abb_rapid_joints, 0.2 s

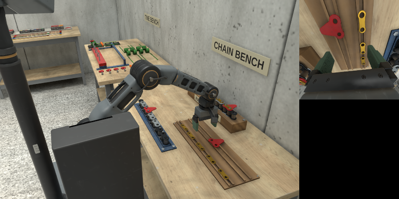R joints 87 43 79 0 59 -84, 92 -542 96, 1 1 -100, 6 100 1, 92. Torso joints 539. Base. Camera -707 47 770, 82 -31 -47, -38 -93 -4
MoveAbsJ [86.8,42.6,79.0,0.5,58.7,-83.6], vmax, fine, tool0;
g_MoveTo 91.6;
Set_torso [539.3];
Set_base [0.0,0.0,0.0];

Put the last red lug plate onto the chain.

MoveAbsJ [90.1,49.2,68.5,0.3,62.3,-86.8], vmax, fine, tool0;
